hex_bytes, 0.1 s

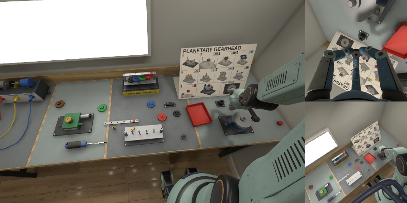R 402 543 352, 28 83 49, -96 21 19, 19, tips 0 -17 146, 15 8 146, -16 9 146. Base. Head -6 58. Camera 700, 0 85 53, 100 0 0

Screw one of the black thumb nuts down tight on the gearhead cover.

85275281D7DB8C27AAF83800800800800800800800800800800800800800800
